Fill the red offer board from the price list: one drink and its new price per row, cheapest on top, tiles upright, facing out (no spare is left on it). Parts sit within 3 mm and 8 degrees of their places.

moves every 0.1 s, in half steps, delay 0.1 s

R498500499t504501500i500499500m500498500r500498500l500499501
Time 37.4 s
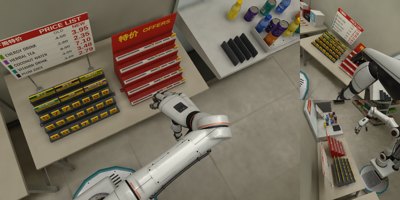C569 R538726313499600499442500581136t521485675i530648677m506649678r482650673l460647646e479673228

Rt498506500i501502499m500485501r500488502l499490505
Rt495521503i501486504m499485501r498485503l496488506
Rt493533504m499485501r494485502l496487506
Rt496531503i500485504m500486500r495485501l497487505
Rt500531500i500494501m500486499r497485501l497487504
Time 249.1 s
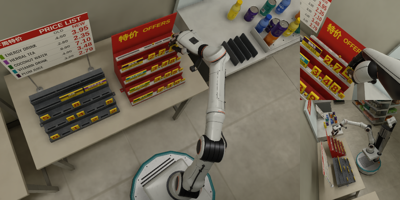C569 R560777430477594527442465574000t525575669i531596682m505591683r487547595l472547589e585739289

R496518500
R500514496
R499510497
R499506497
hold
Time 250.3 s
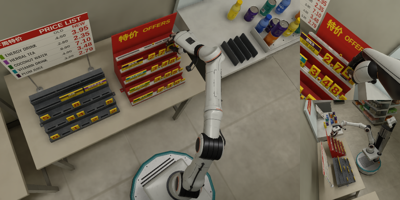C569 R558782433478593528442464574000t525575669i531596682m505591683r487547595l472547589e585740291

R499510497
R501508498
R501508498
R501510498
R499510497
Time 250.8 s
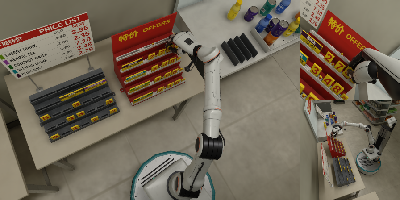C569 R558785433479594527442466574000t525575669i531596682m505591683r487547595l472547589e585740291

R499510497
R499508497
hold
Rt501503498
Rt501504497
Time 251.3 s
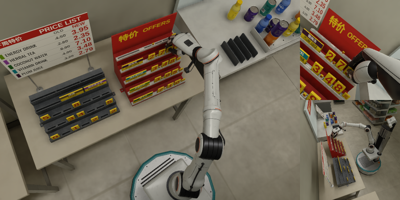C569 R558788432478594527442465574000t525575669i531596682m505591683r487547595l472547589e585740291

Rt501505496
Rt499497500i500504499m500507499
Rt498494503i499506500
Rt497490506i499506500m501507499
R501498498t498493504i499506499m500506499
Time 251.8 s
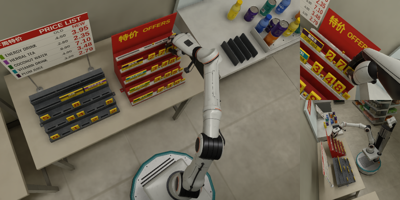C569 R558788432479594527442466574004t525572670i530598682m505595681r487547595l472547589e585740291

Rt499500500i500506499m500503498
Rt501504498i500506499m500502498
Rt501504498i500504499
Rm500501499
Ri500500499
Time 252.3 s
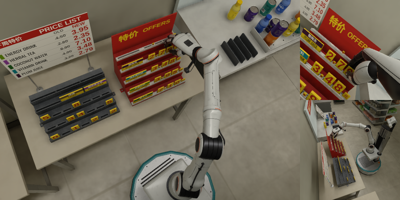C569 R558788432479594527442466574014t524568672i530607680m505600679r487547595l472547589e585740291

Ri500498499
hold
Ri500497499
hold
R499494497i500499499
R499478497
R499462497
R494456493
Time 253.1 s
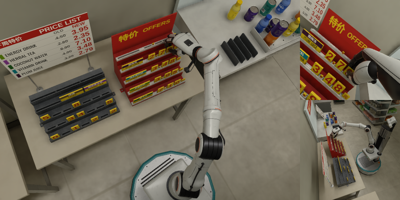C569 R558786433479594527442466574012t524569672i530604678m505601678r487547595l472547589e585740291

R485460489
R470464479500502500500
R453468469
R435470459502502501500
R423476453
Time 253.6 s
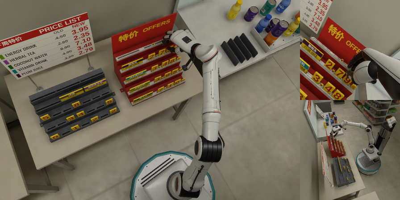C569 R552776429479594527443466574012t524569672i530604678m505601678r487547595l472547589e583738287

R415480447502502501500
R411486445502502501500
R406490442502502501500
R406494442502502501500
R404498442501502503500
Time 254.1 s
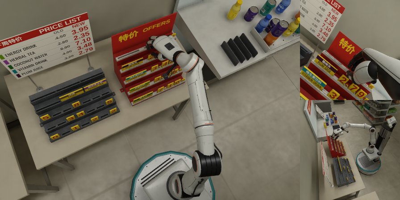C569 R528772415479593529445464575012t524569672i530604678m505601678r487547595l472547589e579734272

R405502444501502503500
R404508446
R404512446502502501500
R406518447
R407522450501502503500
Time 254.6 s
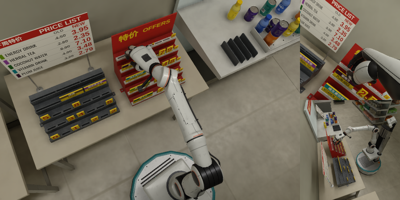C569 R502774400479593531447463576012t524569672i530604678m505601678r487547595l472547589e578733263

R408530452
R408534452499502502500
R407542454499502502500
R411546458501502503500
R422548463
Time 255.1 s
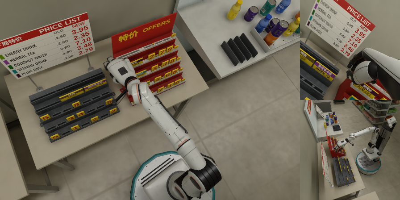C569 R476783387480593532449462577012t524569672i530604678m505601678r487547595l472547589e575733263

R429550467
R441552475
R458550482501500503500
R479546488
R494544495
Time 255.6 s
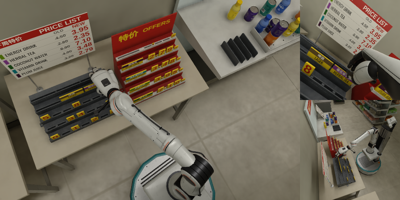C569 R458796380480592533450461577012t524569672i530604678m505601678r487547595l472547589e568734267

R503530499
R504520500
R503508499
hold
hold
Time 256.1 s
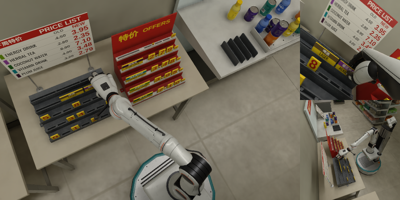C569 R457804379479592533450461577012t524569672i530604678m505601678r487547595l472547589e567734268

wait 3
R504498502
R505498503
hold
R503498499
hold
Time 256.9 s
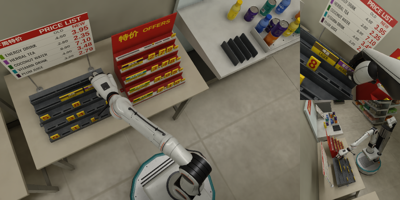C569 R458804379479592533450461577012t524569672i530604678m505601678r487547595l472547589e567734268

Rt502508496i500493500m500491499
Ri502494501m500493501
Ri502494501m500493501
Rt501506497i501494500m500493501
Rt501508497i500494501m500493501
Rt501510496i499494501m500493501
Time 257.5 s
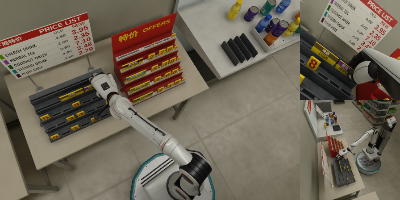C569 R458804379479592533450461577000t526575669i531597679m505594680r487547595l472547589e567734268

Rt501512494i499494500m500492500
Rt501513492i499494500m500491498
Rt502514491i499493500
hold
hold
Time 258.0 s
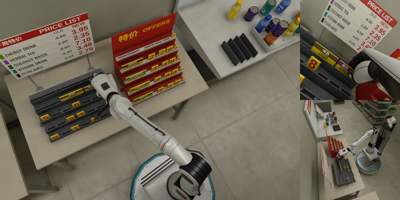C569 R457804379479592533450460577000t526577668i531597681m505593683r487547595l472547589e567734268

R503480499
R504458500
R508440502
R512434508
R521430516498498499500t499500501
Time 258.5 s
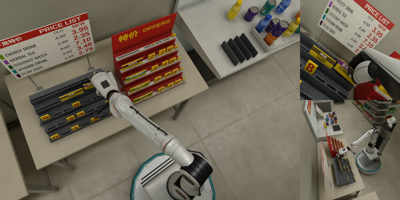C569 R458797380479592533450460577000t526577667i530598682m505591682r487547595l472547589e568734267

R530428525
R538426533500496500500t498500501
R546428539
R558432547502496501500t497504499
R565438550500496500500t497507498
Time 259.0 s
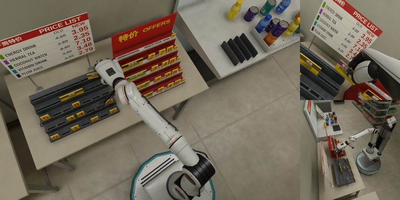C569 R466779387479592532448462576000t526574670i530596682m505589682r487547595l472547589e570734267

R573446556500496500500
R577456558501496498500
R580468560501496498500
R577476558500496500500
R576486555502498501500
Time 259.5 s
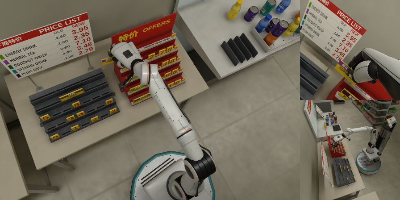C569 R485766402478593530445462574000t525575670i530597682m504590682r487547595l472547589e572734272

R569494550503498499500
R557502538
R545508530
R525516516
R509520504
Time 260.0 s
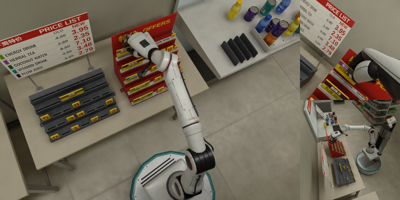C569 R501765415477592530443462573000t525575670i530597682m504590682r487547595l472547589e573736278

R501520498
R499512497
R501506498
R501502498
hold
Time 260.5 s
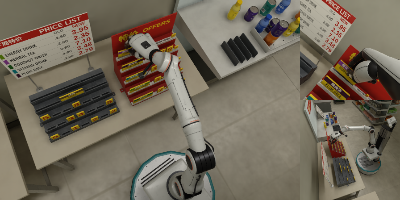C569 R502770416477592531443462573000t525575670i530597682m504590682r487547595l472547589e573736278

hold
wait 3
R502498496
hold
R502498496500498500500
R501498498
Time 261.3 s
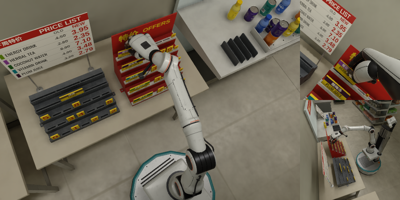C569 R502770416477592531443462573000t525575670i530597682m504590682r487547595l472547589e573736277

hold
R500498500498500499500
R498498504495496497500
R497500507491494496500
R498504508493494497500
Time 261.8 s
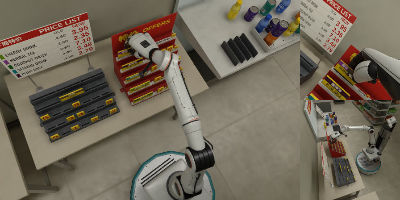C569 R502770416478594528441465572000t525575670i530597682m504590682r487547595l472547589e573736279

R499506502
R501508498
R502510496
R501508498504500502500
R501508498505500503500
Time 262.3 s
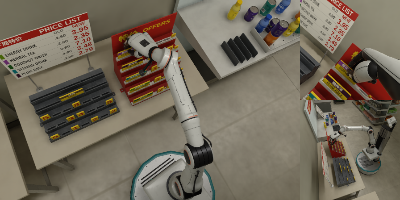C569 R502773417478594525439467572000t525575670i530597682m504590682r487547595l472547589e572737283

R502510496505500503500
R502510496505500503500
R501510498t501504495
R503504499502500501500t501504494
Rt500503494
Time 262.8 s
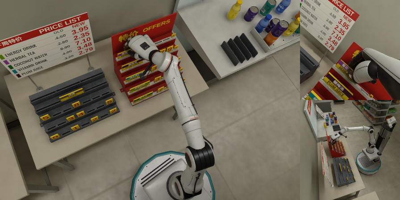C569 R501775417476593529440462570000t526575669i530596682m505590682r487547595l472547589e573736280

Rt500507493
R501500498t500511493
Rt498502499i500506500m500508500
Rt497496504m500507499
Rt497493505i500506500m501507499
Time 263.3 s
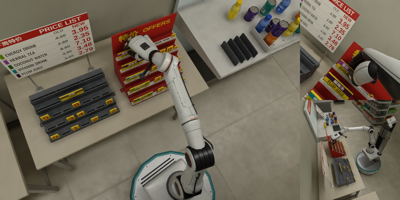C569 R501776417476593529440462570000t525575666i530598682m505593681r487547595l472547589e573736280

Rt498490506i500504500m500505500
Rt500496502i500505499m500504499
Rt501501500i500506499m500502498
Rt501503500i500505499m501501498
Ri500501499m501501499
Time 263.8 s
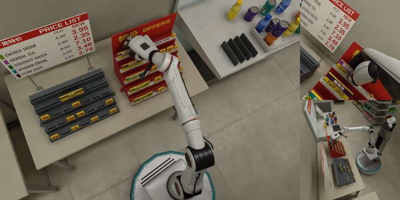C569 R502776417476593529440462570014t523567671i530607681m505599679r487547595l472547589e573736280

Rm501503499
Ri500497499m500504499
R501498498i500497499m500505499
Rm499506500
R500498500500500500500m499506501
Rm498505503
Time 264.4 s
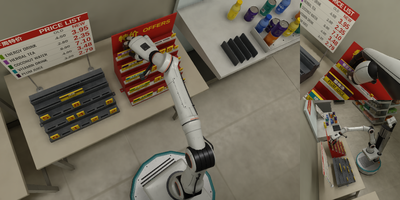C569 R502776417476593529440462570012t524569672i530604679m506601677r487547595l472547589e573736279

R500494500m499503503
R500478500m499500502
R501462498m500498501
R501458494m501496499
R499464484m501496498
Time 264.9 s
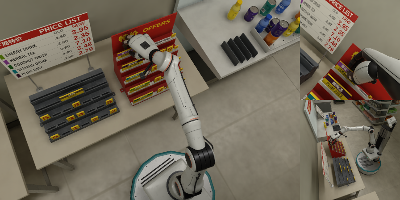C569 R501772417476592530440462570013t524569672i530604679m505602680r487547595l472547589e573736280

R496474467500502500500t501501500m501499498
R493484453i500500499
R489498439500504500500m500502500
R487512430
R483526419500504500500
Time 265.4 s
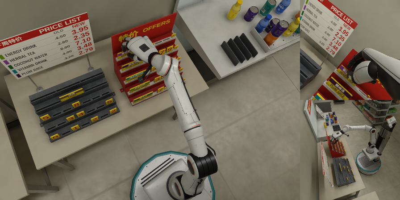C569 R500766407476592530441462572011t524570672i530603678m506600678r487547595l472547589e575734272

R481536418500504500500
R477546412500504500500
R477554412497504501500
R475564411497504501500
R476566416498504499500
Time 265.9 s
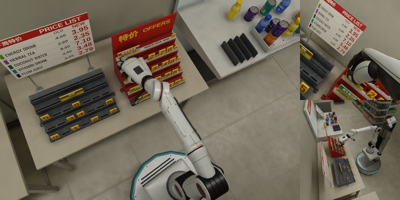C569 R494777385477592532445461574011t524570672i530604678m506600678r487547595l472547589e582732253

R476568420498504499500
R477566427498504499500
R479566437497504501500
R480564444
R480562449497502501500
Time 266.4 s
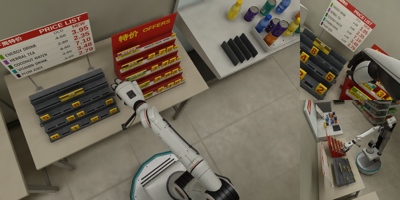C569 R488795364478592533448460576011t524570672i530604678m506600678r487547595l472547589e591734244

R481562451498502499500
R481566456498502499500
R481566465
R484566473
R492560483497500501500
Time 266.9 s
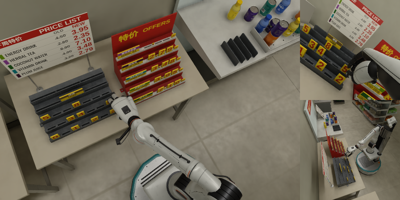C569 R483813352479592533450460577011t524570672i530604678m506600678r487547595l472547589e593734245

R498548495
R500534500
R502524501
R502510501
hold
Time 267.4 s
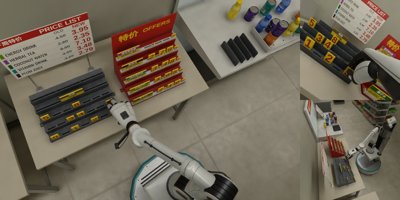C569 R482825350478592533450461577011t524570672i530604678m506600678r487547595l472547589e590733248

hold
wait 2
R501500503
R503500504
hold
hold
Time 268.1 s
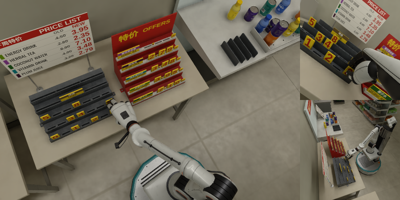C569 R482825350478592532450461577011t524570672i530604678m506600678r487547595l472547589e589733249

hold
Rt501508496i501494501m499493501
hold
Ri501494501m500493502
Rt501504498i500494501m500493501
Rt501506496i500494500m501493501
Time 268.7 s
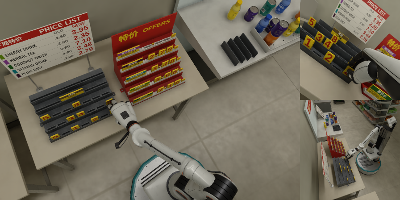C569 R482825350478592532450461577000t525575669i531598679m505595681r487547595l472547589e589733248

Rt502508495i500494500m501492500
Rt502510493i499494500m501492499
Rt502512492i499494500
Rt501512493
hold
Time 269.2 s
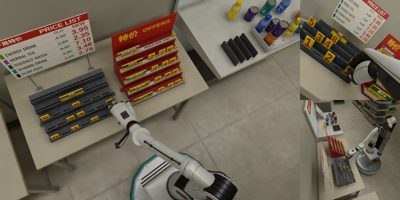C569 R482825350478592533450461577000t527578666i531597681m506592683r487547595l472547589e589733248

hold
hold
R501480498
R500460500
R505444504
R510440511t499499502
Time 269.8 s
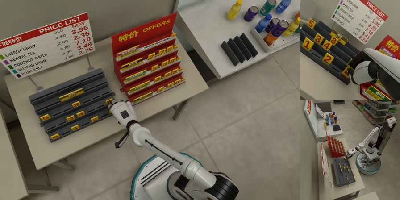C569 R482821350478592533450461577000t527578666i531598681m506591683r487547596l472547589e591733247

R516438523t498500502
R522438533t498504500
R528438540501498498500t497505499
R531440543t496506498
R532444546t496506498
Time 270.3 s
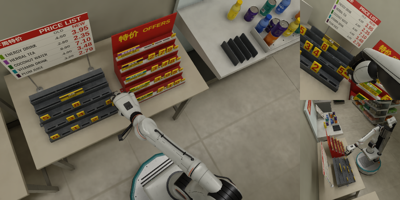C569 R486805357479592532449461577000t526575670i531597681m506590683r487547596l472547589e593734243

R536446550500498500500
R538442555
R540444561501498498500
R547440569501498498500
R552438577
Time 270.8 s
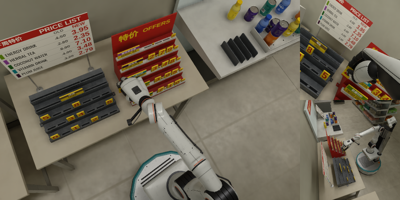C569 R495790371478593531448462576000t526576670i531597681m506591683r487547596l472547589e589734243

R551442579503496499500
R553446585503496499500
R553448585
R552452586500498500500
R551456588
